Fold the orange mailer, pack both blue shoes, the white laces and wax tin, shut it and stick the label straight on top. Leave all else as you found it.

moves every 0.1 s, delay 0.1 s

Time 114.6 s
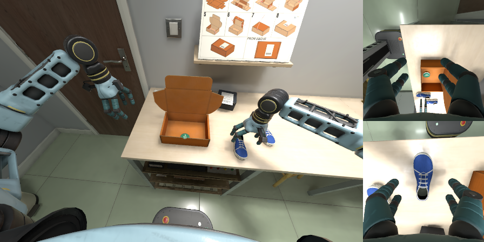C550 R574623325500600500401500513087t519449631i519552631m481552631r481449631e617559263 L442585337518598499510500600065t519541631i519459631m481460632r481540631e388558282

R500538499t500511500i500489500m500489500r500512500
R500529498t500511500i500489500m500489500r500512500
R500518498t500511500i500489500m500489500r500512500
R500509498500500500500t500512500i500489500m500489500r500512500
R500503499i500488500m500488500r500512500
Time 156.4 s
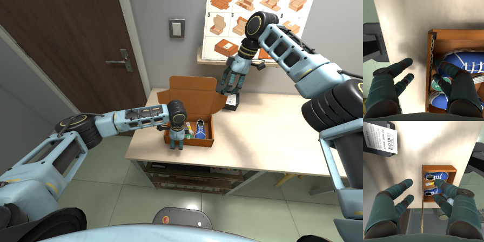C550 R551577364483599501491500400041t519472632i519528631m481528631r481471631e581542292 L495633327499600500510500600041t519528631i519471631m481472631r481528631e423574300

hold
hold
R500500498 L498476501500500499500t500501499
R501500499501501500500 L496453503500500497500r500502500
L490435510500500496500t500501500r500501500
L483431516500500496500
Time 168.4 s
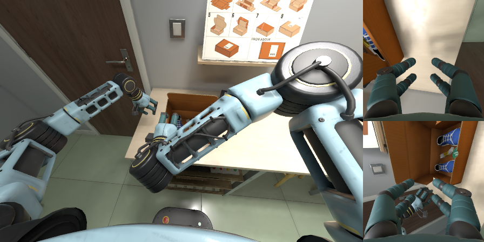C550 R490586319510544589495590457034t519475631i519525631m481525631r481475631e549527292 L456618368523594526404518520029t519523631i519477631m481477631r481522631e401571290

hold
L501499499
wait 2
R502488510498500501500 L508503513498499493500
R503477521495500501500 L515508528497498485500
R504468531492500502500 L521512541495497479500
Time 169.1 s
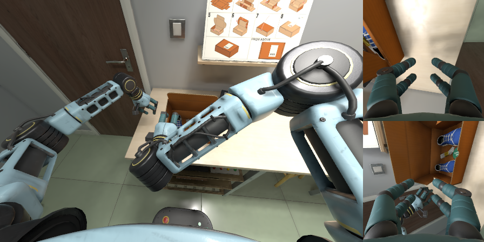C550 R490585320510544589495590456034t519475631i519525631m481525631r481475631e549527292 L457618371526593525404521519029t519523631i519477631m481477631r481522631e402571291

R506465535489500502500 L523514546494496477500
R505466535486500502500 L523513544494496478500
R505468533485500502500 L522512539495496479500
R505472533484500502500 L529513528497496482500
R505478537484500502500 L540515517499496487500
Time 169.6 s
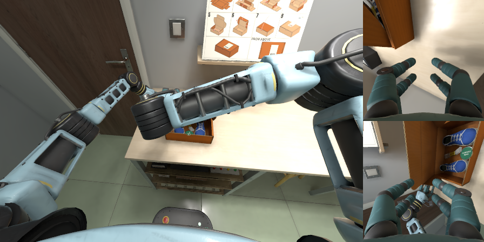C550 R491573333509559580493581441034t519475631i519525631m481525631r481475631e560523290 L466623387551584519414549512029t519523631i519477631m481477631r481522631e420573300

R506490538487500502500 L551517505500497492500
R505509535 L555516495499499496500
R505522528 L548513487
R503528521 L535508480
R502524514 L521503480499501500500
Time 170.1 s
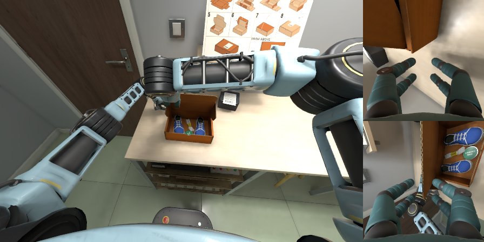C550 R493573347508570571492571431034t519475631i519525631m481525631r481475631e562526291 L484629389558579519419558509029t519523631i519477631m481477631r481522631e438572304

L510501484
hold
hold
hold
hold
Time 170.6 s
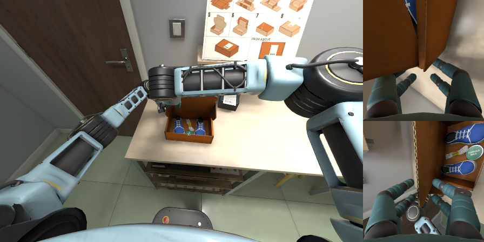C550 R493578350508570571492572431034t519475631i519525631m481525631r481475631e562529293 L488630385558579518419558509029t519523631i519477631m481477631r481522631e433577301

hold
hold
hold
R502499499 L501498497
hold
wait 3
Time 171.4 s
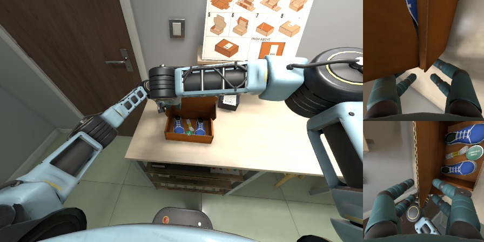C550 R493578350508570571492572431034t519475631i519525631m481525631r481475631e563529293 L488630384559579518419558509029t519523631i519477631m481477631r481522631e433577301

Rt500504500i500495500m500495500r500506500
hold
Rt500504500i500495500m500495500r500506500
Rt500504500i500495500m500495500r500506500
Rt500504500i500495500m500495500r500506500
Rt500504500i500495500m500495500r500506500
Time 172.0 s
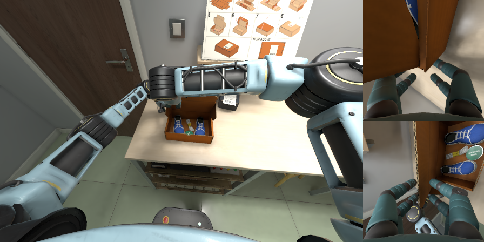C550 R493578350508570571492572431022t519480631i519519631m481519631r481483631e563529293 L488630384559579518419558509029t519523631i519477631m481477631r481522631e433577301

Rt500504500i500495500m500495500r500506500
Rt500504500i500495500m500495500r500506500
Rt500504500i500495500m500495500r500506500
Rt500504500i500495500m500495500r500506500
Rt500504500i500495500m500495500r500501499
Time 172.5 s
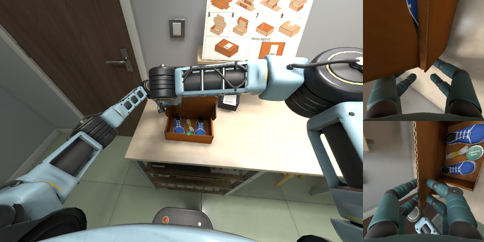C550 R493578350508570571492572431009t519487631i519512631m481512631r481491632e563529293 L488630384559579518419558509029t519523631i519477631m481477631r481522631e433577301

R501500499t500504500i500495500m500495500r500500499
Rt500504500i500495500m500495500
Rt500505500i500500499m500501500
Rt500504498i500492496m500493496r500510496
Rt500510495i500484492m500484492r500518492
Rt500513492i500477487m500477487r500523487
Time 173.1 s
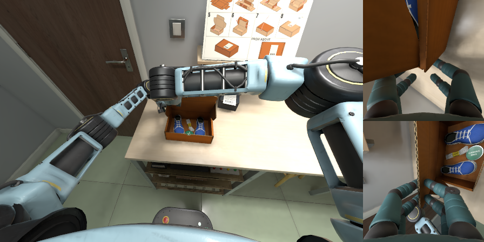C550 R493578350508570571492572431000t519491631i519508631m481508631r481491631e563529293 L488630384559579518419558509029t519523631i519477631m481477631r481522631e433577301

Rr500522488
R500501497504500500500i500479488m500479488
R500503493511500499500m500480489 L500499498
R500506490518500498500
R499509487523500497500e489496499
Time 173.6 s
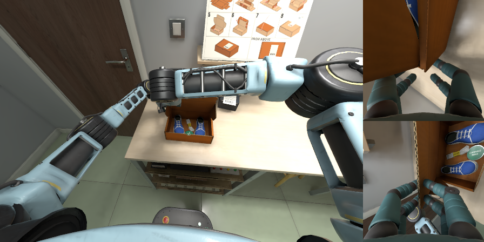C550 R493579350508567573492574433000t519492630i519506630m481506630r481492631e563529293 L488630384559579518419558509029t519523631i519477631m481477631r481522631e433577301

R499510487525500497500e485499500
R499511487525500497500
R499512488525500497500
R499513488525500497500
R499515488525500497500i500481490
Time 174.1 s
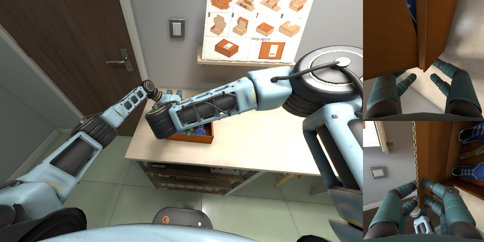C550 R493581346510541591495591460000t519491630i519505630m481506630r481492631e558529293 L488630384559579518419558509029t519523631i519477631m481477631r481522631e433577301

R499517488525500497500
R499519488523500497500
R499521488520500497500
R499522489514500498500
R499523491508500499500e486527502
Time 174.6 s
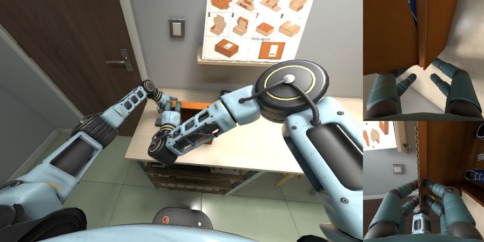C550 R492587342511509599498600491000t519492630i519505630m481505630r481492631e547535294 L488630385559579518419558509029t519523631i519477631m481477631r481522631e433577301

R500525493e496532504
R500526495e504534505
R501523496t500512495i500480488e505530504
Re502520502
hold
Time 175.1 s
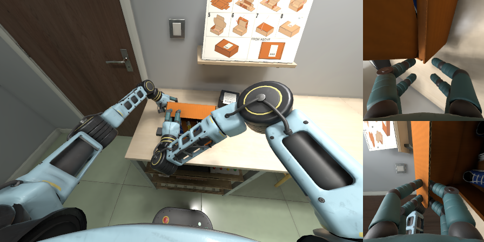C550 R492595341511501599499600499000t519493629i519507631m481507631r481493630e544546295 L488630385559579518419558509029t519523631i519477631m481477631r481522631e433577302

Rt500510496i500478487m500478487r500520489
hold
hold
R501502502t500508497i500483491m500483491r500515493 Li500499500
R502504503500501500500t500503499i500494497m500494497r500505498
R502508505t500499500i500501500m500501500r500499500e501511501
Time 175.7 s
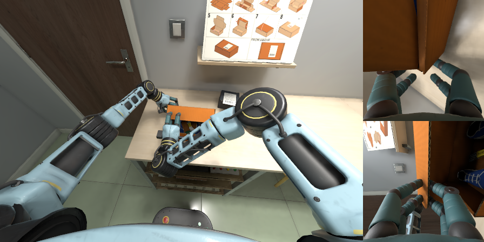C550 R492598340511502599499600498000t519493629i519507631m481507631r481493630e544549295 L488630385559579518419558509029t519523631i519478631m481477631r481522631e433577302

R502513506t500497500i500503500m500503500r500497500e501515500
R502515507499501499500t500495500i500504500m500504500r500495500e501515500
R503515507t500481501i500520499m500519499r500482501e501513500
R502512506t500471501i500528499m500527499r500470500
R502509503498500500500t500468499i500522499m500521499r500470498
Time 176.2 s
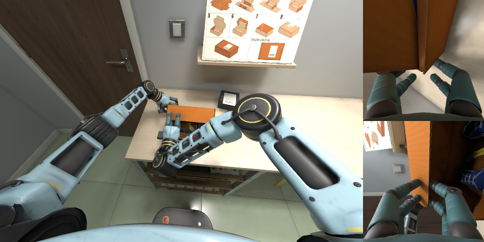C550 R492602341512501599499600499014t519484630i519514632m481515632r481484631e544553295 L488630385559579518419558509029t519523631i519477631m481477631r481522631e434577302

R501500498494500501500t500476498i500511500r500478497
R501491492489501501500t499486498i500503500r500488498
R500481489484501502500t500505501i500494499m500494499r500506501
R500475488479501503500t500518501i500485497m500484498r500522501
R499472484476500503500t500524500i500477495m500477495r500531498
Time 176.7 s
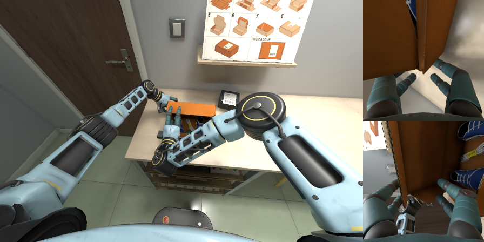C550 R492601340513511599499599490066t518451629i519534631m481534631r481452629e547551295 L488630384559579518419558509030t519523631i519477631m481477631r481522631e433577301

R498472480473499504500t500520498i500479494m500479494r500528496 Li500499500
R498472478473499504500t500513499i500487497m500487497r500518497
R498471482473499504500t500491502i500520504m500521504r500487503 Li500500501
R500468492474500503500i500524505 Li500501500
R501464505475500503500r500484502
